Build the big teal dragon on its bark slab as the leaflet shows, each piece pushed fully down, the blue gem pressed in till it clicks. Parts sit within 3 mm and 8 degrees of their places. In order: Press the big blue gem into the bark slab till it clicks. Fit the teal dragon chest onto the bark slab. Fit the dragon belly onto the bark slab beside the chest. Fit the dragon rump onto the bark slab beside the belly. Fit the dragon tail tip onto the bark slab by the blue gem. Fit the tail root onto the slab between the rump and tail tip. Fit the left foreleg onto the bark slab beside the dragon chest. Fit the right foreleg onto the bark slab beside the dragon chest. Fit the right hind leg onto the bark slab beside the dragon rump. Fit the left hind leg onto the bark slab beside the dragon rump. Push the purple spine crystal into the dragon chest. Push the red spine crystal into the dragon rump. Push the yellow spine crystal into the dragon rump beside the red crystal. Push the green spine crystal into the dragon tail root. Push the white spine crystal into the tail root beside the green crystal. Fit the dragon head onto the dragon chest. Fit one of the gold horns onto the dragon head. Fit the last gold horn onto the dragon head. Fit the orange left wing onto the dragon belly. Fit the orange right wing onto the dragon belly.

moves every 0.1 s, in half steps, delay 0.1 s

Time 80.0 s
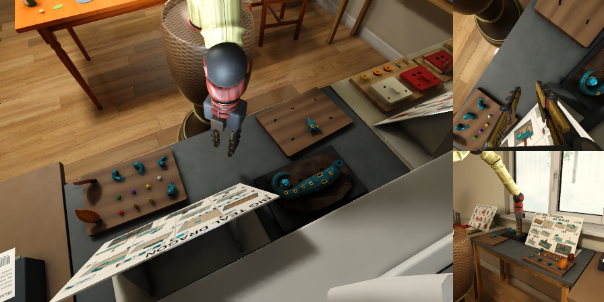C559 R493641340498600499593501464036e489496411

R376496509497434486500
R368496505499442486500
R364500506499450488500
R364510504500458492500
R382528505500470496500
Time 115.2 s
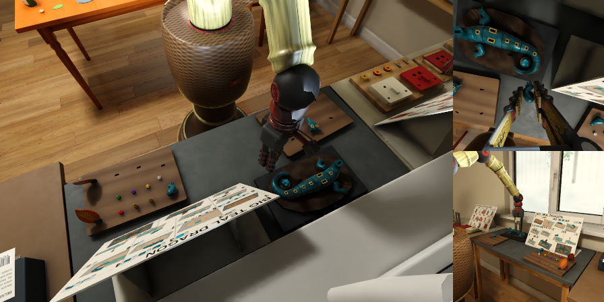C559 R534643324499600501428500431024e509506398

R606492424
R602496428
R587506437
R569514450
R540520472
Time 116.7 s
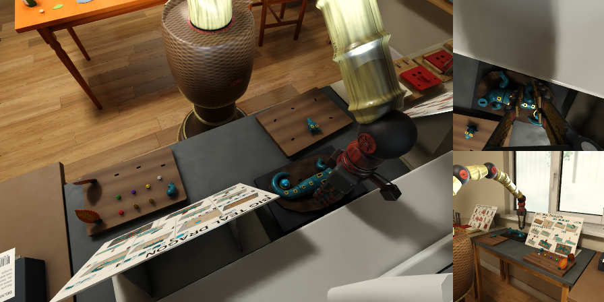C559 R563647304501600501428501430024e523525386

hold
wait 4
R496498502
R492500504500498502500
R492502506
R496504506
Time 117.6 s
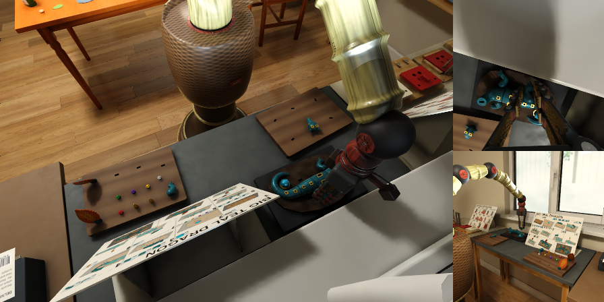C559 R563647304500600501429500430024e523525386

R498506504
R498508502
R498508502
R498508502
R500508502
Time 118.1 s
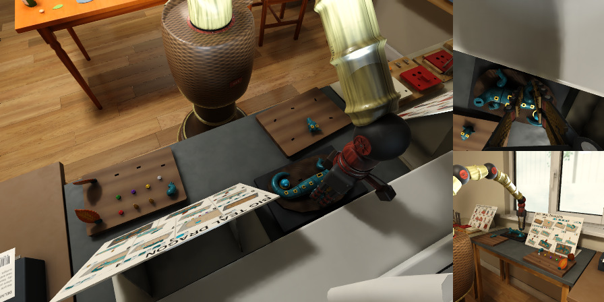C559 R562650305500600501429500430024e523526386

R500508500
R500508500
R498508502
R498508502
R498508502
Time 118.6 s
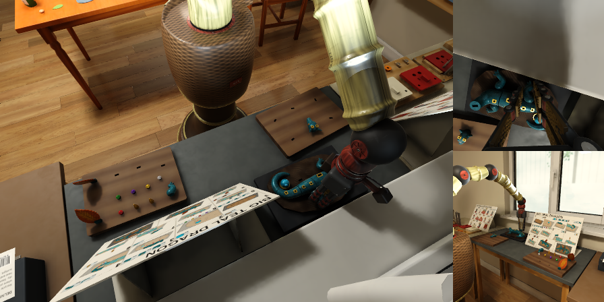C559 R562653304500600501429500430024e524528385

R498508502
R498508502
R498508502
R500508502
R498510502
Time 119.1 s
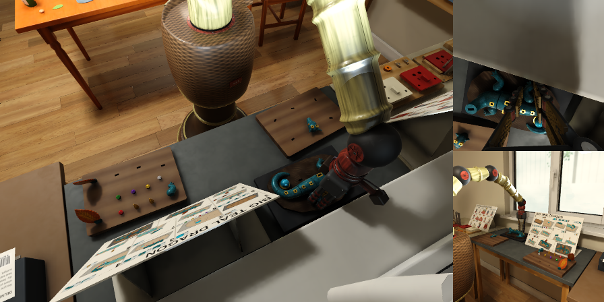C559 R562656304500600501429500430024e524529385

R498512502
R498508502
R498508502
R498512502
R500498500500500500500
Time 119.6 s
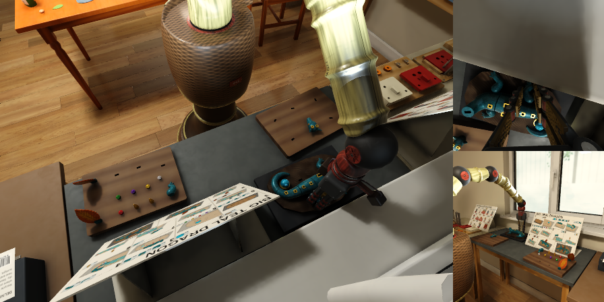C559 R562658305500600500429500430024e524531384

hold
R498498502
hold
hold
hold
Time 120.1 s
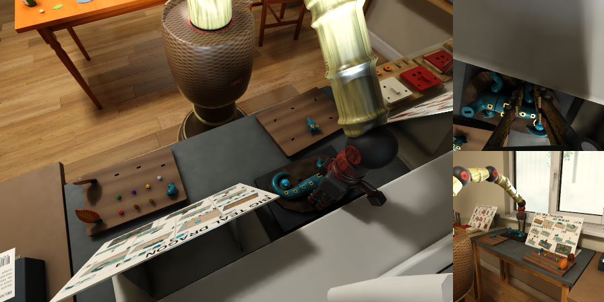C559 R562658305500600500429500430024e524531384

R498498502500500500510
hold
hold
hold
hold
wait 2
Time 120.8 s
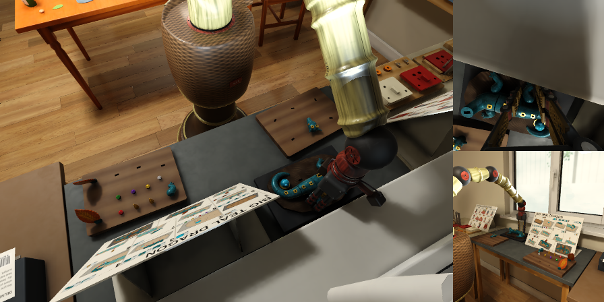C559 R562658305500600501429500430034e524530384

R500486502
R500470502
R492438506
R477410519500500500504
R452404539500502500500
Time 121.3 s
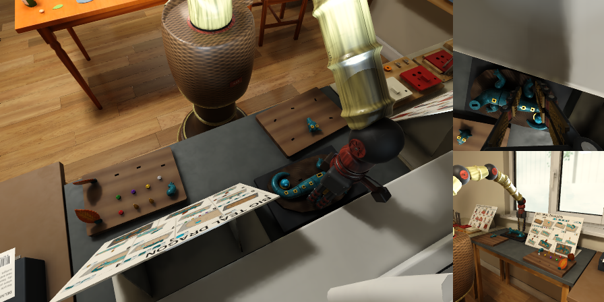C559 R561650305500600500429500430034e523527386

R425424562500508500500
R406456577502512502500
R398480582502516502500
R397494584502520502500
R395498584502524500500
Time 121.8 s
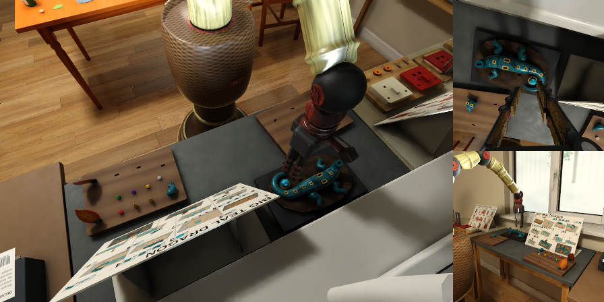C559 R541637322500600500423500437038e512506399

R392498578502526500500
R386498570502530502500
R379498555500534502500
R374496537500536502500
R371498515502536502500
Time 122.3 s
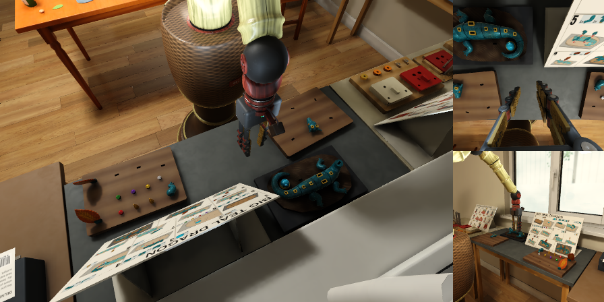C559 R509637339501600499408500462038e494493412

R369498493502534502500
R372500471502532502500
R377498451500528502500
R384498436500524502500
R388500430498520502500
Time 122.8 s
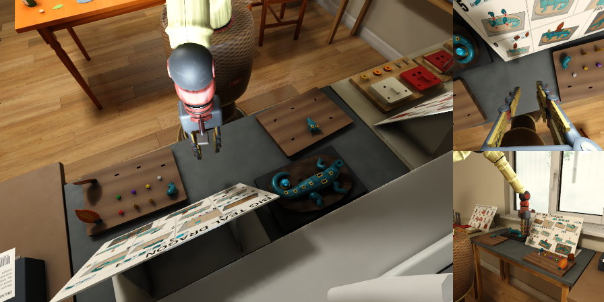C559 R481637333501600500401501485038e483494409

R392514430498516502500
R398532434498512502500
R421554448
R448566467
R475560483498502504500
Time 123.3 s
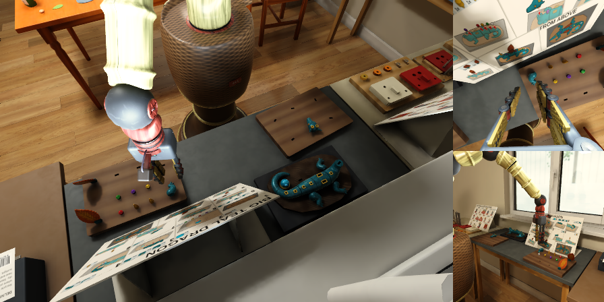C559 R457646317502600500400502496038e470505396

R492542494
R498520498498500502500
R500506502
hold
R500498502
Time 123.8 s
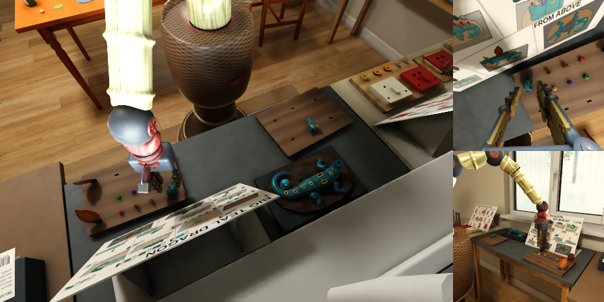C559 R454654316500600500400500497038e468512391

hold
hold
hold
R502496502
hold
hold
R502496504
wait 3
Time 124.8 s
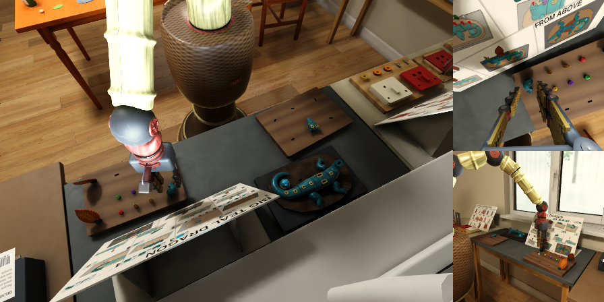C559 R455654316500600500400500496038e468512391

R502504504
R502514504
R502524506
R500528504
R500522504
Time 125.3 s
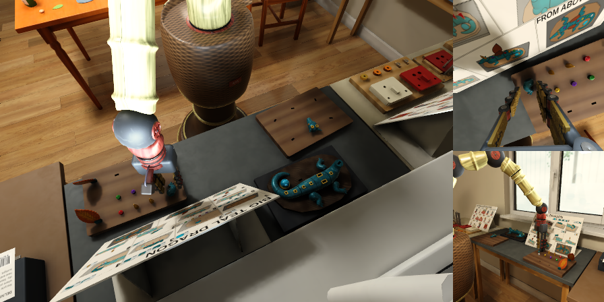C559 R455658316500600500400500496038e468514390

R500512502
R500504502
hold
hold
R500496502500500500477
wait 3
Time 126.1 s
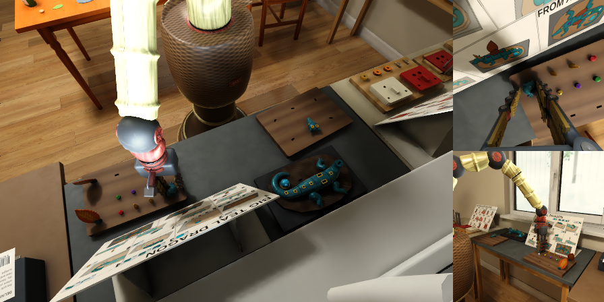C559 R455661316500600500400500496038e468516388

R502496502
hold
hold
hold
hold
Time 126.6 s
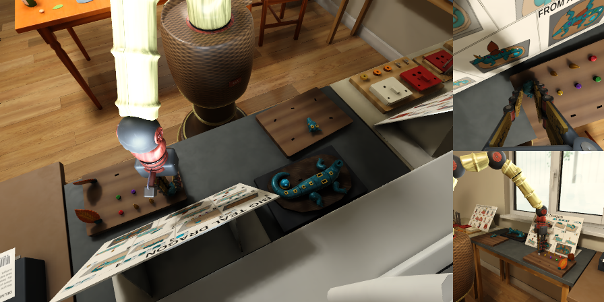C559 R455661316500600500400500496025e468516388

hold
hold
R500490502
R500484502
R500476502
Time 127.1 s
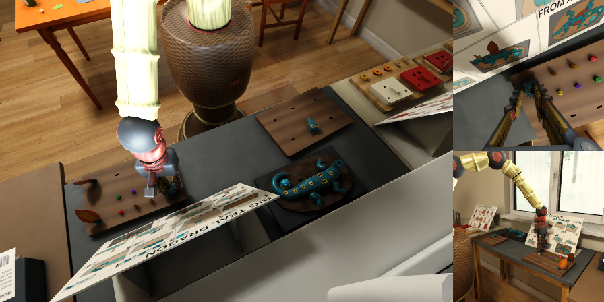C559 R455660316500600500400500496024e468516389

R500474504
R500478502
R500488502
hold
hold
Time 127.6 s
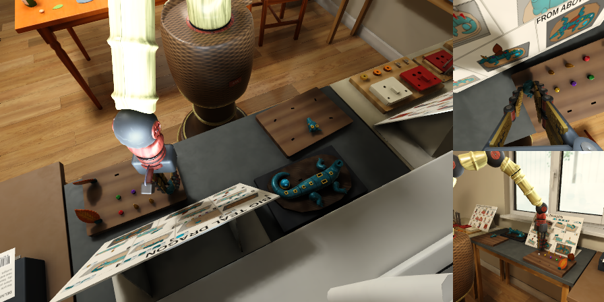C559 R455657316500600500400500496024e468514390

R512484507
R529474516498494500500
R556468527498468500500
R576476538500438500500
R582482537502412500500
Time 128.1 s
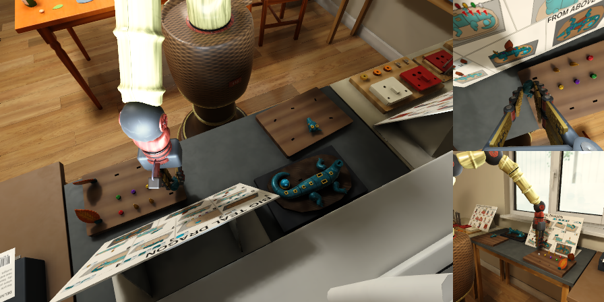C559 R461653319500600499401500488024e471510393

R576488538502400500500
R566492532502396500500
R558492529500394498500
R551492525500394498500
R547492523500394498500
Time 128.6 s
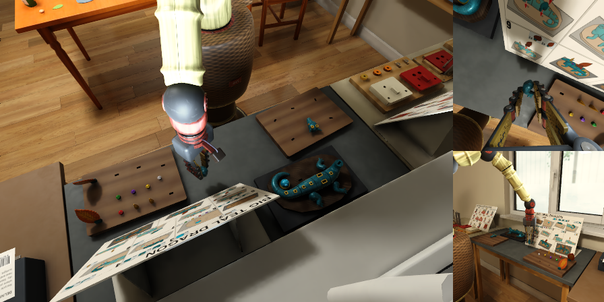C559 R479651327499600500443499418024e481504398

R545494522502394500500
R541496520502394500500
R539494518500396500500
R537494516500396500500
R537494514500394500500
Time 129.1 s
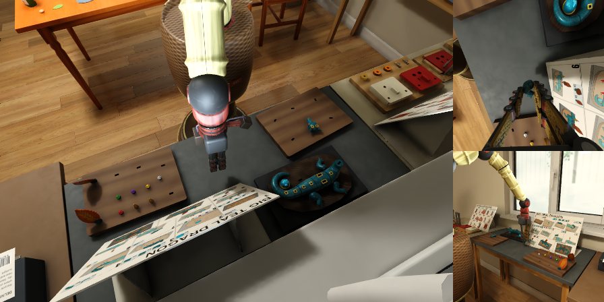C559 R490650331500600500532500405024e486502401

R537496514502394500500
R537496512500394498500
R535494512500394498500
R535494510500394500500
R535494510500394500500
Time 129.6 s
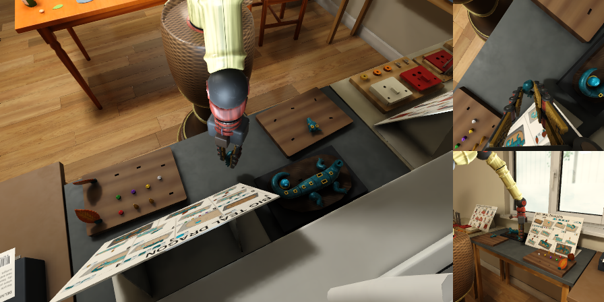C559 R499650334500600500595500469024e491501403

R535494508500394500500
R535494508500394500500
R537494508500396500500
R536494506500396500500
R538494504500394500500
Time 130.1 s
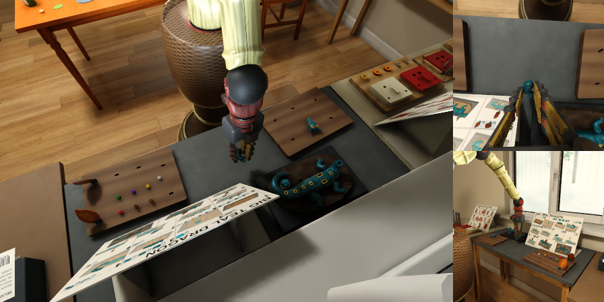C559 R508649336500600500582500557024e495501404

R538494504500394498500
R540496502500394498500
R540496500500394500500
R542494500500394500500
R546494497500394500500
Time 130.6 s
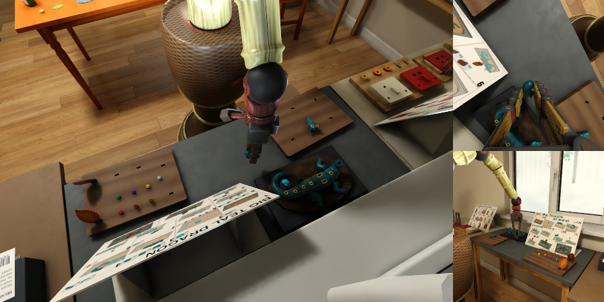C559 R518649336500600500503500600024e500501404

R548494495500394498500
R551496489500394498500
R557494483500396498500
R563496480500396500500
R573496476498396500500
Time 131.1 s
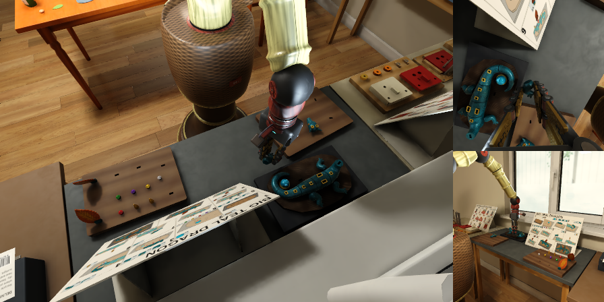C559 R531648333500600500422500562024e507504402

R579500474498400500500
R581504471498424498500
R571514476500454498500
R545520485500480498500
R520522493
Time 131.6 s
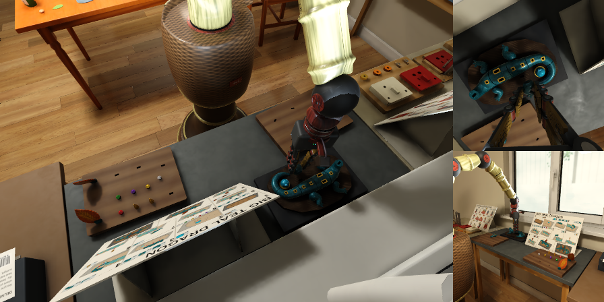C559 R550650327499600500400499494024e517511398

R502512500
hold
hold
hold
hold
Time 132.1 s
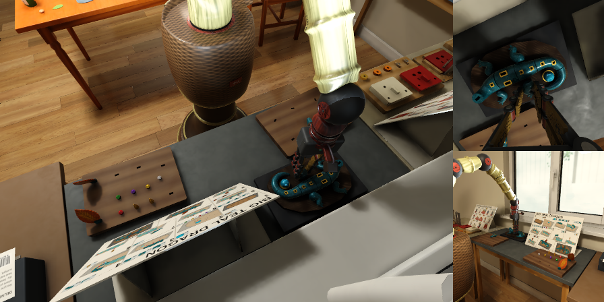C559 R553653326500600500400500492024e519513396

hold
hold
R496498500
hold
hold
hold
